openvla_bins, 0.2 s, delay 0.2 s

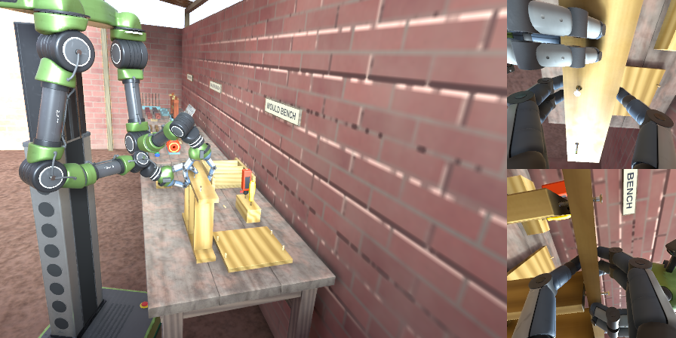R -255 24 1377, 94 -6 34, 8 -93 -37, 14, tips 0 -16 145, 12 14 146, -12 15 146. L -224 39 1323, -9 93 36, 94 -4 34, 68, tips 0 42 145, 12 -43 147, -12 -43 146. Base. Camera 745, 8 -95 -31

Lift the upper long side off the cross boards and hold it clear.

128 128 128 128 128 128 60 128 122 128 128 135 128 128 134 128 128 128 128 128 128 128 107 128 128 128 128 128 128 128 128 128 128 128 128
